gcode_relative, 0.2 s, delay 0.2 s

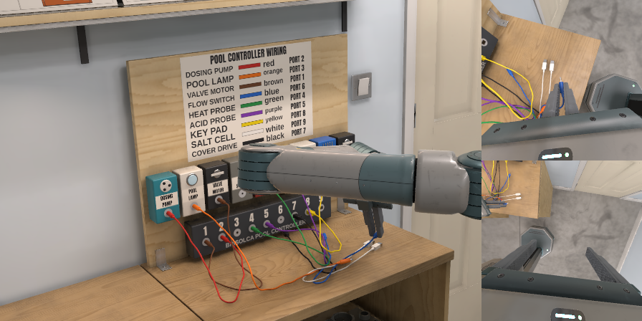R 424 -378 560, 0 0 -100, 0 -100 0, 128. L 524 74 95, 20 -38 -90, -89 -46 0, 11. Base. Camera -643 1184 783, 82 -49 -29, -53 -85 -5

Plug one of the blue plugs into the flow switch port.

T2 G91 G1 X-0.4 Y0.7 Z0.7 A0.0 B0.0 C0.0 S0.4
